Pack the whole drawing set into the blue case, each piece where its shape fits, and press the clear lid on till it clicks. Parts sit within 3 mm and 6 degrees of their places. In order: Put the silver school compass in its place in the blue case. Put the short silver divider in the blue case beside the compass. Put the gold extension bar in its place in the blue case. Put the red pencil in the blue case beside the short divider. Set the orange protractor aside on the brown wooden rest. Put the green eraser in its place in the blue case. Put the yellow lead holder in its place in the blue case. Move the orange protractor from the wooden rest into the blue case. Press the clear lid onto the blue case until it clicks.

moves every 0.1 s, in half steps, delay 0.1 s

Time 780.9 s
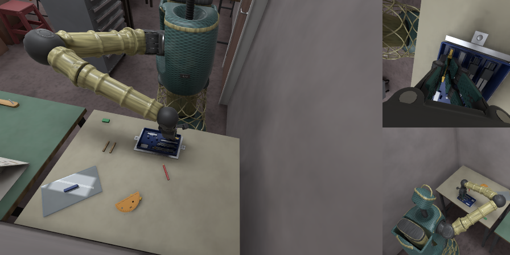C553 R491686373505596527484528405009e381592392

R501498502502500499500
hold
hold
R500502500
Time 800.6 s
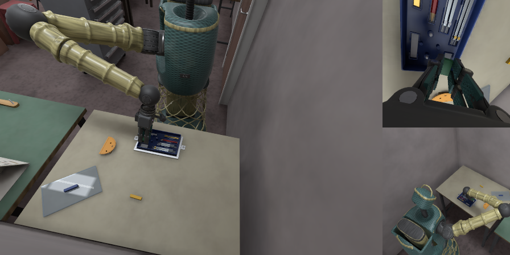C553 R460680364485595472485470406020e361583413

hold
hold
hold
R500500500
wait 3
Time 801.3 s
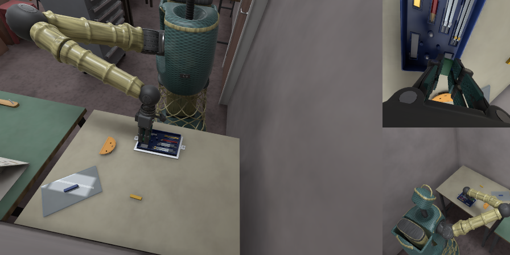C553 R460680364485595472485470406020e361583413

R499510496
R499522491
R498526490
R498520494
R499514496
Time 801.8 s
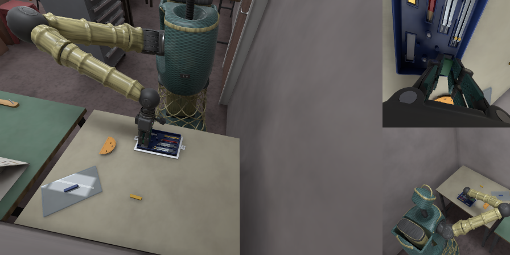C553 R459684362485595472485470406020e361585411

R500510497
R502506499
R503506500499500498500
R501508502498496490500
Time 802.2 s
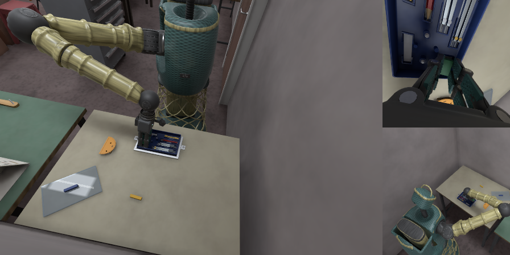C553 R459685362485595472485469406020e361586411

R498510501496494481500e451540532
hold
R498506501501498494500
R502506499
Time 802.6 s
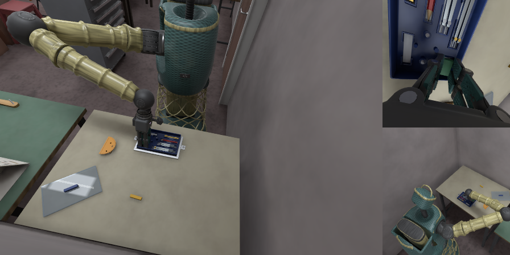C553 R459686362495595469485469406020e355590416

hold
hold
R500502500500500503500
R502496499500502507500
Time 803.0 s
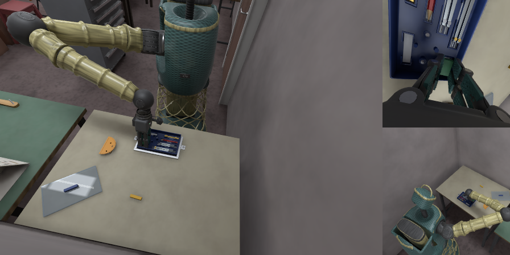C553 R459686362496595469485469406020e355591416

R502494499501504512500
R502494499502506513500
R503496500501504509500
R503498500501502504500
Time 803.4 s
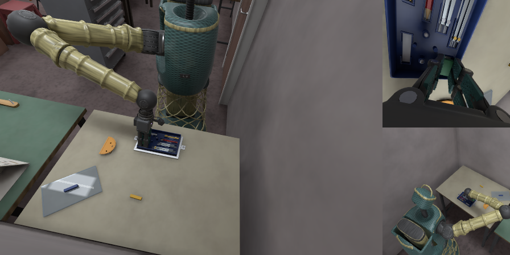C553 R459685361487595470485469406020e360587412

hold
hold
R500504500
R498508501499500498500
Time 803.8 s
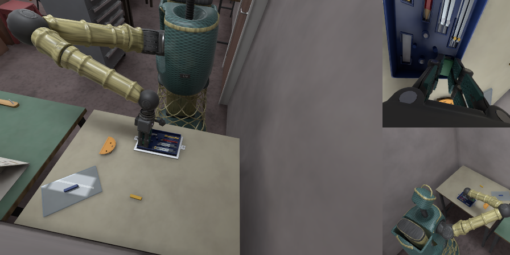C553 R459685361486595470485469406020e360587412

R501506502
R504502502499498498500
R501502502498496490500
R498502501496494481500
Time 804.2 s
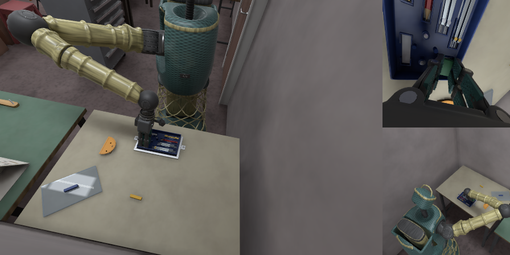C553 R459686362488594470485468406020e360587412

R496504501
R497504500498498494500
hold
hold
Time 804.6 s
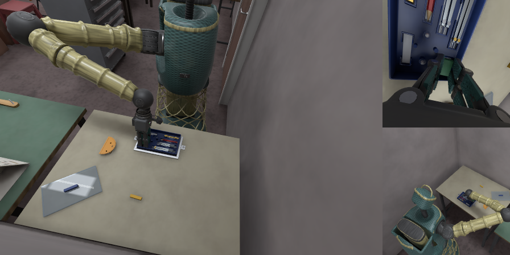C553 R459686362497595468485467407020e354591417

R500504500502500499500
hold
R500500500501502502500
R500498500502502506500
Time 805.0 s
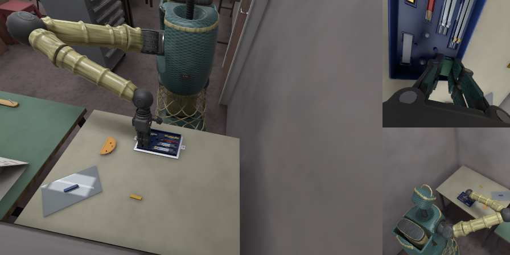C553 R459686362497595468485468407020e354591417

R502496499501504512500
R502494499500506514500
R502496499500504510500
hold
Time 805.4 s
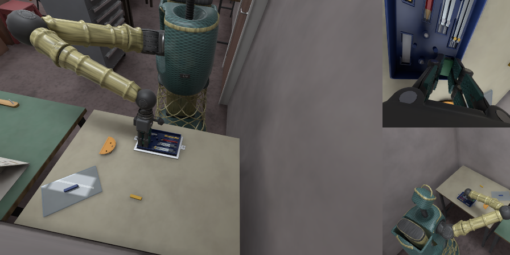C553 R459685362489594469484467407020e359587413

hold
R501504502
R501506502
R503506500
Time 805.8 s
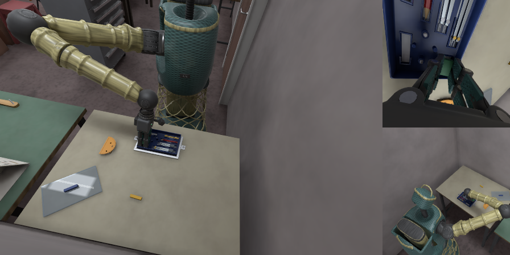C553 R459686362488594469484467407020e359587413

R503502500499500498500
R501502502498496490500
R498502501496494481500
R496502501498496484500
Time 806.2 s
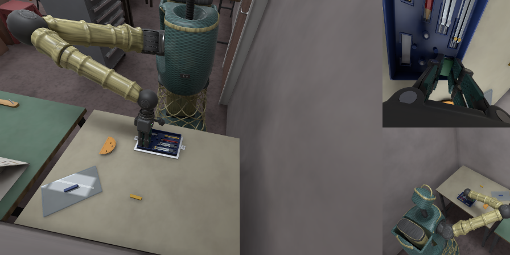C553 R459686362493594467484467407020e355590416

R497504500500498493500
hold
hold
hold
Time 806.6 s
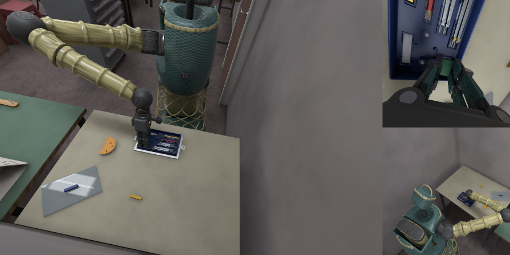C553 R459686362498594467484467407020e353591417

R500500500498500501500
R500498500495502503500
R500498500491502504500
R501498502490500502500
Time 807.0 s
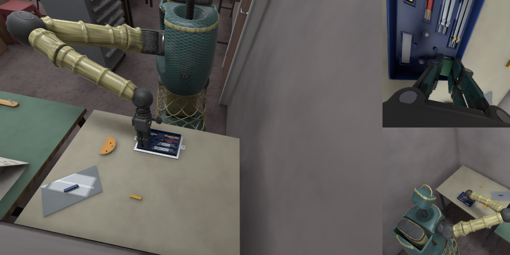C553 R459686362497593464484464408020e354590417

hold
R500500500496500501500
R500500500498500501500
hold
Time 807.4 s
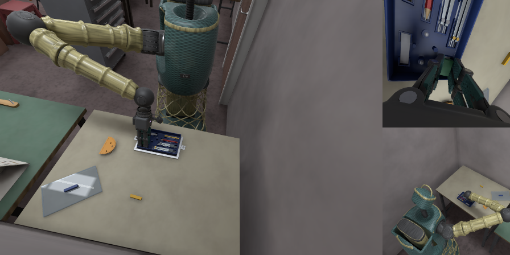C553 R459686362496592460484460410020e354590417

hold
R504498499501502504500
R504498499500504510500e524490478
R504500499
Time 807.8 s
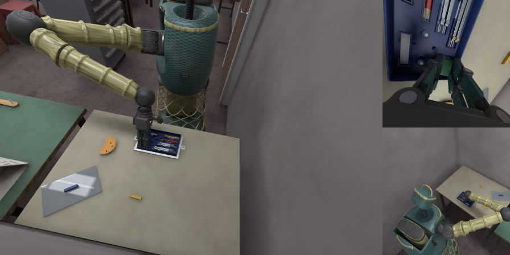C553 R459686362493592460484460410020e355590416

R503504500501502504500
hold
R501504502500500500500
R501502502498498494500
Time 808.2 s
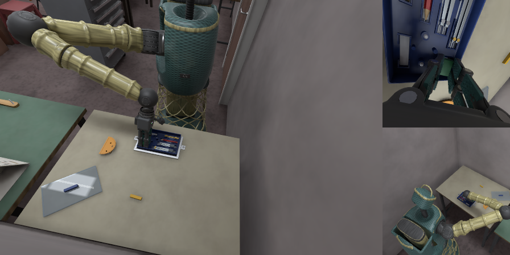C553 R459686362490591461484459410020e358589414

R500502500499496491500
R498502501500496493500
hold
hold
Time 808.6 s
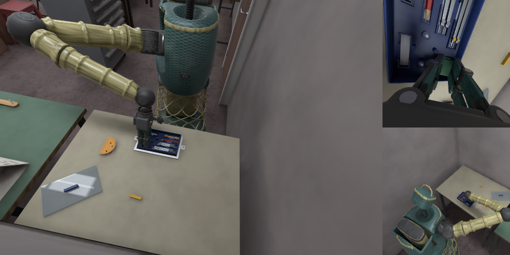C553 R459686362495591460484459410020e354591416

R500500500
R502500499500500500510
R502500499500500500503
R501496502
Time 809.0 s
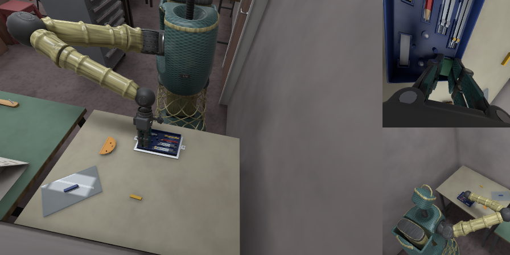C553 R459686362495591460485459410026e354591416

R502474510
R504448512500504497540
R505438477505522489540
R505444431509542481540e510490493
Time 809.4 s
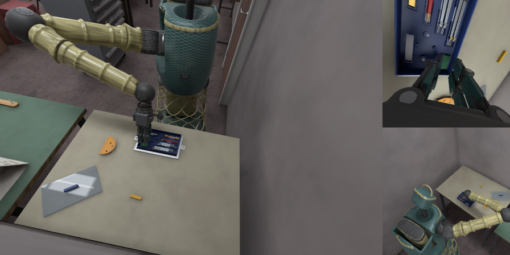C553 R459679363496592460481460410028e354588418

R504464404515560477537
R502482398516570474500
R505492399514576475500
R505496399517576478500
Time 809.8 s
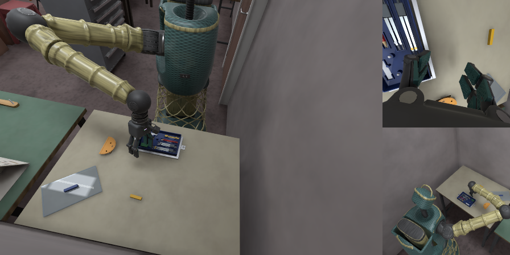C553 R460672343497596472437477426074e358587414

R503500397518578480500
R502504398516578484500
R503510400515578487500e557516445
R504516402515576490500e560522443
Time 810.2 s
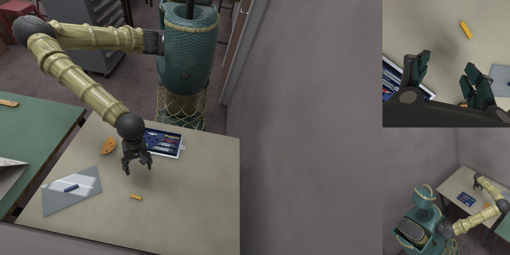C553 R461672321499599487404495472074e369588403

R503528410515572494500
R502536423514562495500
R501540450508538497500
R502538474500516500500
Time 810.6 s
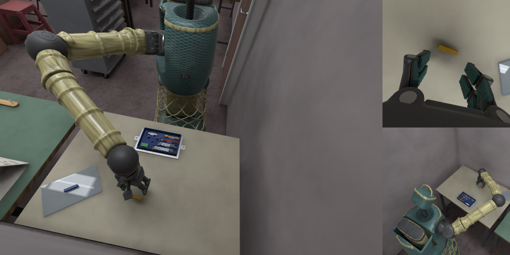C553 R461680302501600501402501522074e384594390

R500522493
R500508500498500501500
hold
R500500500
R500500500
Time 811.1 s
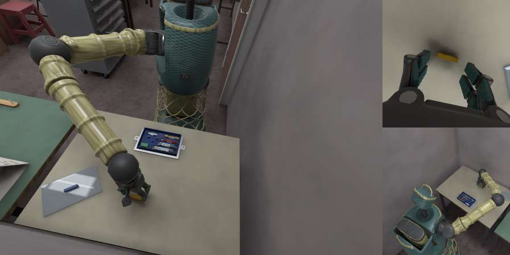C553 R462683301500600500403500524074e385595389

R501510502
R502520503
R503524500
R503520500
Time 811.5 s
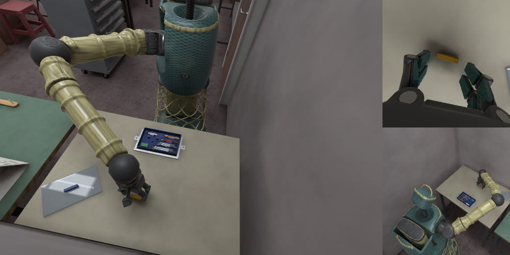C553 R462685302500600500403500524074e385596388

R501512502
R500506500500500500467
R500504500
hold
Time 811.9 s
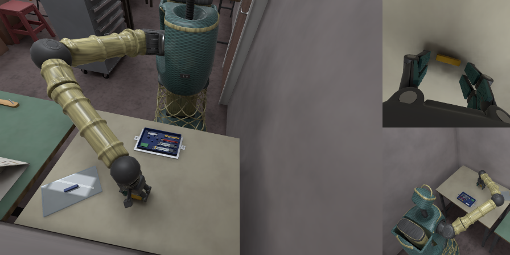C553 R462688301500600500403500524066e385598388

hold
hold
hold
R500494500
R501472502
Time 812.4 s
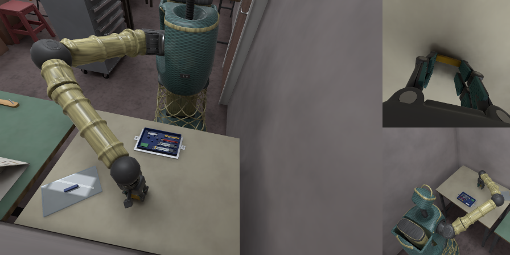C553 R462689302500600500403500524049e385598388

R501448509
R503432539497498500500
R506434574494496499500
R508450597493496500500
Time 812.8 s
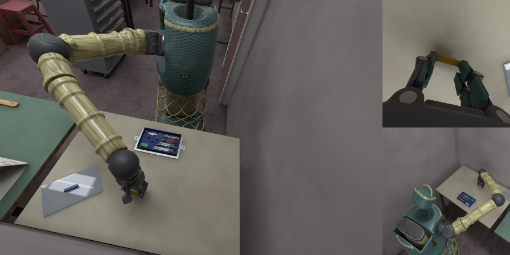C553 R462678307501600498403501523049e380590394

R507470610493496500500e442476553
R509486616494496499500e440484554
R507494617493496497500
R508498619493496497500
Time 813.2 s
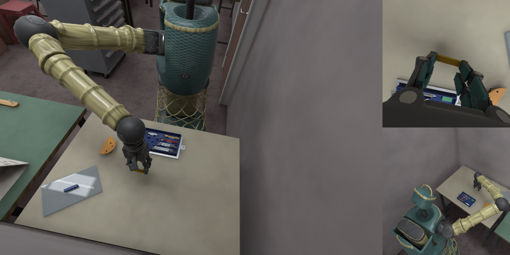C553 R463672327501600492402502520049e370586403

R510500618493496500500
R508500619493496500500
R508502619494496499500e461498542
R508508619493496497500e463504538
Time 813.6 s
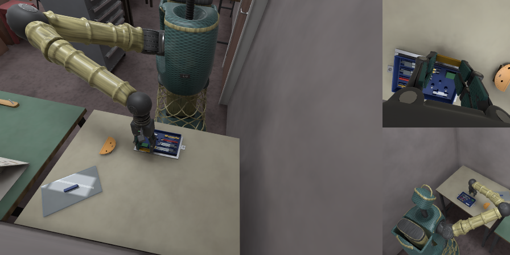C553 R465672352502599485402504517049e361582413

R509514616492496499500e471502532
R508522605494498499500e482502523
R508530587497498500500e488508511
R505534555
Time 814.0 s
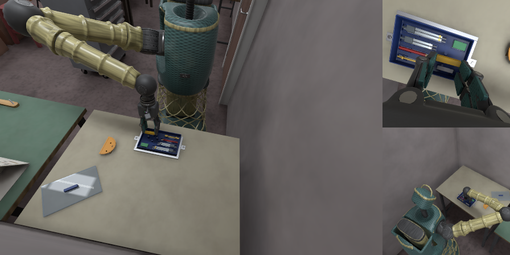C553 R466675379503598479401506514049e354583421

R502532528
R501520509
hold
R501500502
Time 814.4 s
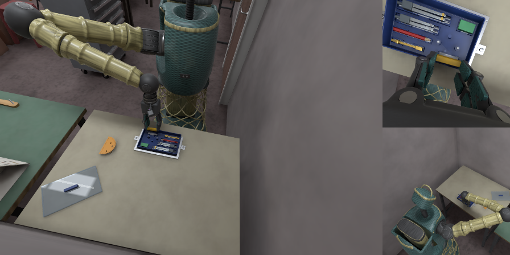C553 R467681384503598479401506514049e354585420

hold
hold
hold
R500512497
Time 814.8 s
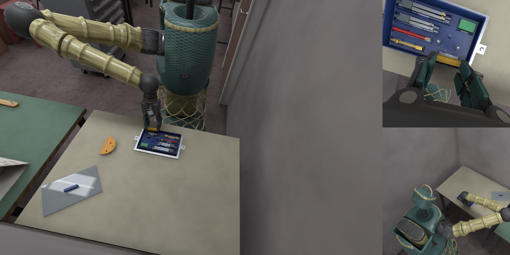C553 R467681384503598479401506514049e354585420

R502524496
R502528496
R500522497
hold
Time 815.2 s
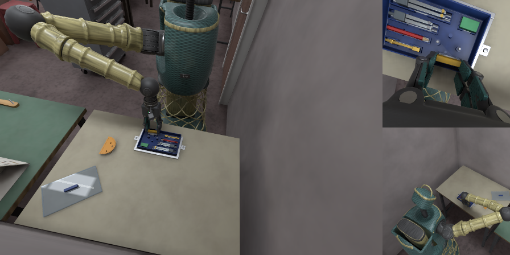C553 R467686383503598479401506514049e355587417

hold
R500500500
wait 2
R502504499
R502508499
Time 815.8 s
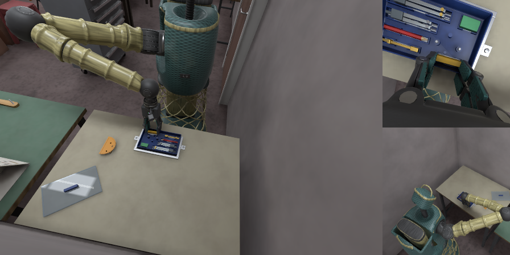C553 R467686383503598479401506514049e355587417

R501506502
R500502503504502502500
R498504497523502505500
R499504491542502507500e524502471
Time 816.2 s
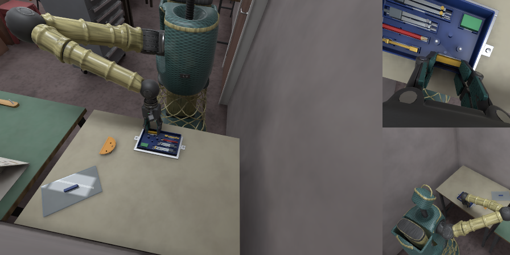C553 R467687384502598481401505515049e357587416

R501506492535502505500e519506475
hold
hold
hold
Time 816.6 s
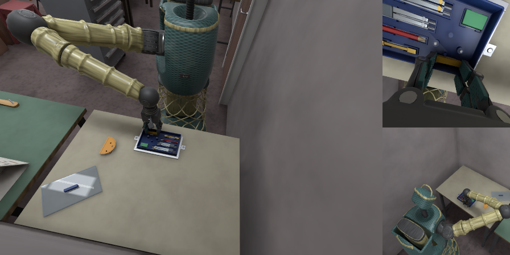C553 R467687382500600500401501516050e359587413

R500500500
hold
R500500500
R498500501
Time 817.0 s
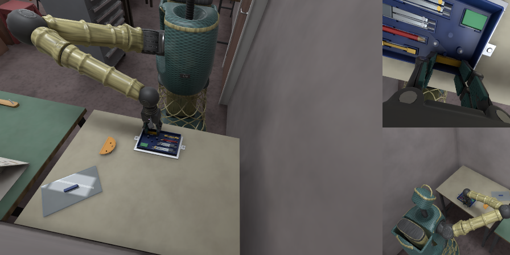C553 R467687382500600500401500516049e359587413

hold
R498502501
hold
hold
hold
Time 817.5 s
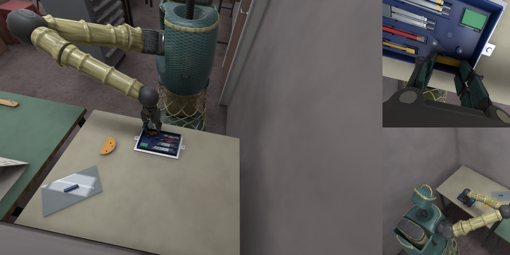C553 R466688382500600500401500516049e359587413

R500500500500500500510
R500500500500500500504
R501496502
R502472499
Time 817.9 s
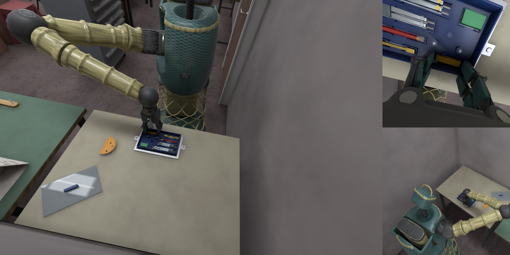C553 R466688382500600500401500516056e358587413

R498446497500496500500
R480440489500472500500
R463450479500448500510
R458468476500432500500e464520533
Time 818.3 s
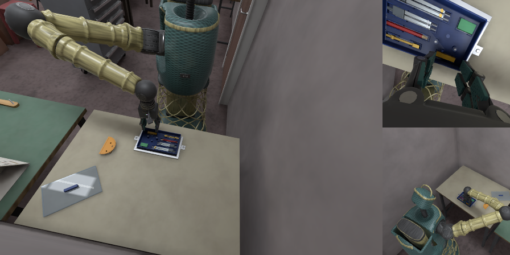C553 R463677381500600500400500502054e356584418

R459480477500426500500e470526526
R461490479501422502500e470526524
R461492479500420500500e476524522
R461494479500422500500e476522522
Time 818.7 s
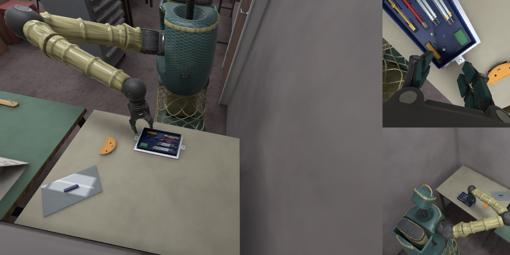C553 R455673376500600500414500449064e349589424

R459496477498422501500e476522522
R462498478498422501500e478526518
R462498478500422500500
R459500477500420500500
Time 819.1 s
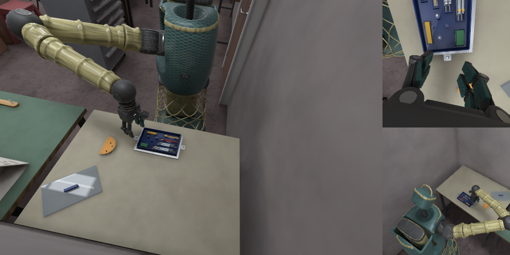C553 R445672370500600500463500407064e342596430

R459500477500422500500
R461500479498422501500
R461500479498422501500
R461502479501422502500
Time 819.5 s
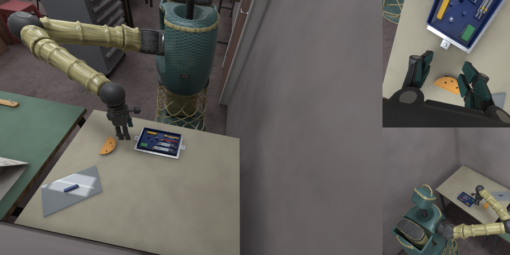C553 R436672366500600500520500402064e338600434

R459504477501420502500e486524512
R459506477500420500500
R461508479498422501500
R463510479498422501500
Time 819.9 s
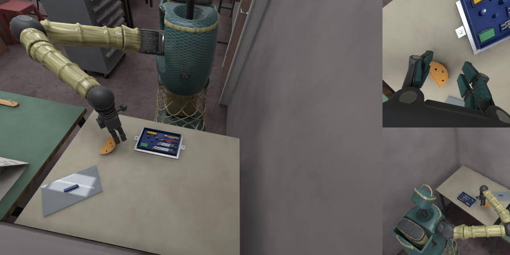C553 R428674361500600501566500425064e336603437

R463512479500422500500
R465516481500428500500
R468522483498438501500
R478530486498460501500
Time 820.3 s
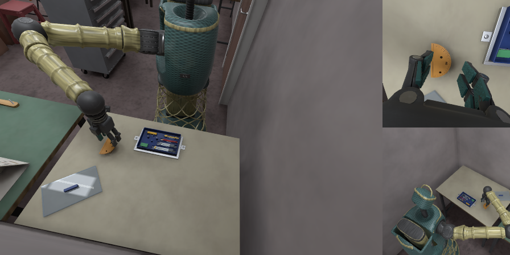C553 R419677357500600500597500475064e334607440

R487532492500480500500
R493520497
hold
hold
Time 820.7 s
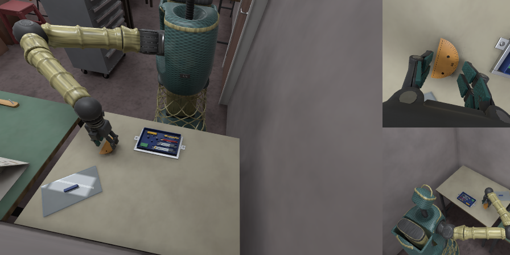C553 R417682356500600500599500484064e333609440

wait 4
R503498500
hold
hold
hold
R501510502
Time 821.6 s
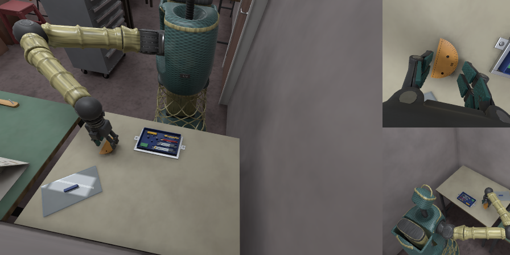C553 R418682356500600500599500484064e333609440

R501522502
R500526500
R500522500
R501514502e499512498
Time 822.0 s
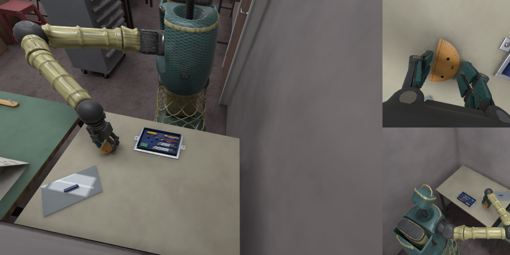C553 R417687356500600500599500484064e333610439

R501508502
hold
hold
R502500499500500500485
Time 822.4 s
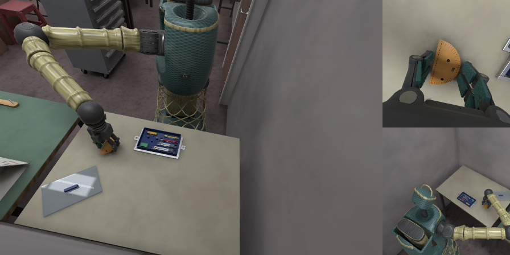C553 R417688356500600500599500484064e333611439

hold
hold
hold
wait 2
R504474502
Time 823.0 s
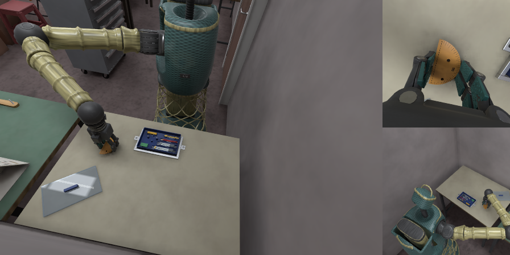C553 R417688356500600500599500484054e333611439

R510448503500504500500
R532436511500526500500
R559440517500550500500
R575456520501564502500
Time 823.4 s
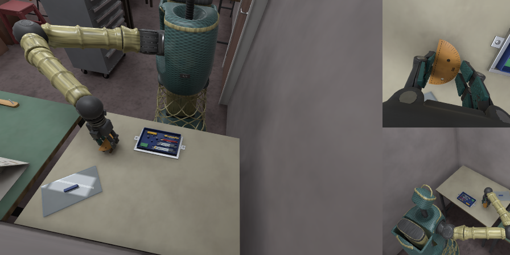C553 R420679357501600500597499476054e334608439

R583472524500572500500
R584488526500574500500
R586494528502576499500e537472455
R587498527500576497500e540476452
